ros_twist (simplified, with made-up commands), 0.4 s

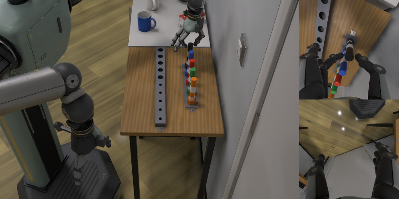R 418 -300 305, 0 0 -100, 0 100 0, 126, tips 0 -75 145, 23 74 147, 0 74 147, -23 74 147. L 498 524 154, -3 -1 -100, 82 58 -3, 28, tips 0 24 144, 23 -81 144, 0 -22 146, -23 -80 144. Base. Camera 781 -765 1156, -25 64 -73, 94 35 -1

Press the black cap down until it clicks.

right_twist: {linear: {x: 0.000, y: 0.000, z: 0.000}, angular: {x: 0.00, y: 0.00, z: 0.00}}
right_gripper: {position: 0.126}
right_thumb: {thumb_x: 0.000, thumb_y: 0.000, thumb_z: 0.000}
right_index: {index_x: 0.000, index_y: 0.000, index_z: 0.000}
right_middle: {middle_x: 0.000, middle_y: 0.000, middle_z: 0.000}
right_ring: {ring_x: 0.000, ring_y: 0.000, ring_z: 0.000}
left_twist: {linear: {x: 0.001, y: 0.000, z: 0.063}, angular: {x: 0.00, y: 0.00, z: 0.00}}
left_gripper: {position: 0.031}
left_thumb: {thumb_x: 0.000, thumb_y: 0.000, thumb_z: 0.000}
left_index: {index_x: 0.000, index_y: -0.040, index_z: -0.027}
left_middle: {middle_x: 0.000, middle_y: 0.000, middle_z: 0.000}
left_ring: {ring_x: 0.000, ring_y: -0.045, ring_z: -0.028}
cmd_vel: {linear: {x: 0.000, y: 0.000}, angular: {z: 0.000}}
